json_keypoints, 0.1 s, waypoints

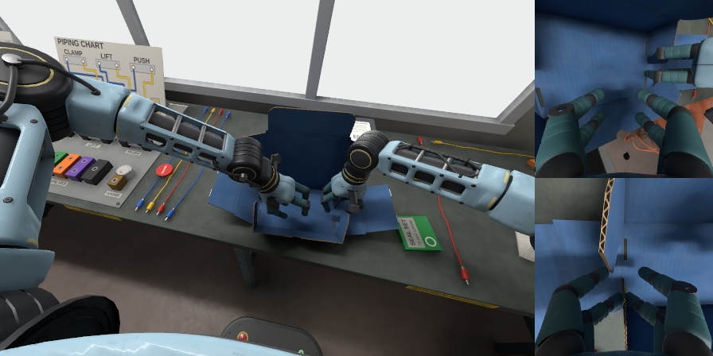R 488 -121 38, 0 4 -100, -6 100 4, 37, tips 19 -27 131, 19 27 131, -19 7 126, -19 -7 125. L 426 0 88, 14 -51 -85, 2 -86 51, 41, tips 19 24 131, 19 -33 132, -19 -34 133, -19 24 131. Base. Head 11 52. Camera 127 15 579, 61 12 -79, 20 -98 0
{"right": {"points": [488.1, -125.2, 158.2, 489.9, -149.2, 37.2, 486.3, -92.0, 39.3], "thumb": [18.7, -26.9, 131.1], "index": [18.6, 26.7, 131.1], "middle": [-18.6, 6.6, 125.6], "ring": [-18.6, -6.9, 125.2]}, "left": {"points": [409.6, 60.4, 190.6, 426.8, -26.4, 104.0, 425.9, 25.9, 72.8], "thumb": [18.9, 24.1, 131.4], "index": [18.6, -33.0, 132.4], "middle": [-18.6, -34.0, 132.5], "ring": [-18.6, 24.1, 130.8]}, "base": [0.0, 0.0, 0.000], "head": [0.196, 0.900]}

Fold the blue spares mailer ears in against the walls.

{"right": {"points": [488.3, -124.7, 156.1, 489.6, -148.8, 35.1, 486.6, -91.8, 37.2], "thumb": [18.7, -27.0, 131.1], "index": [18.6, 26.8, 131.0], "middle": [-18.6, -7.4, 117.6], "ring": [-18.6, 7.0, 117.2]}, "left": {"points": [381.0, 72.1, 219.8, 409.2, 12.0, 116.4, 408.2, 62.1, 100.4], "thumb": [18.9, 24.7, 131.2], "index": [18.6, -25.1, 131.5], "middle": [-18.6, -24.7, 130.7], "ring": [-18.6, 24.5, 130.8]}, "base": [0.0, -0.1, 0.000]}
